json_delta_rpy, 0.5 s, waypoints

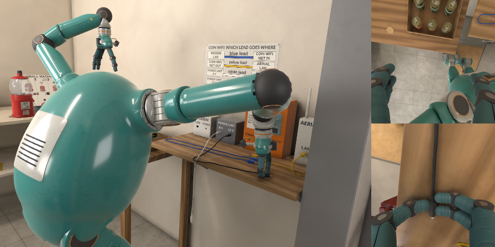R 364 -458 821, 6 -9 -99, 98 21 3, 7, tips 0 -13 130, 12 11 131, -12 11 131. L 276 333 1167, 0 0 -100, 0 -100 0, 126, tips 0 75 145, 12 -74 147, -12 -74 147. Base. Camera -534 -771 1209, 78 59 -22, 61 -79 4

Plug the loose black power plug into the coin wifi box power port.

{"right": {"position": {"x": 0.3, "y": -0.5, "z": 7.5}, "rotation": {"roll": 0.0, "pitch": 0.0, "yaw": 0.2}, "grip": 0.00, "thumb": {"thumb_x": 0.0, "thumb_y": 25.1, "thumb_z": -20.0}, "index": {"index_x": 0.0, "index_y": -21.0, "index_z": -13.9}, "middle": {"middle_x": 0.0, "middle_y": -20.9, "middle_z": -14.5}}, "left": {"position": {"x": -0.1, "y": -0.2, "z": -0.2}}}
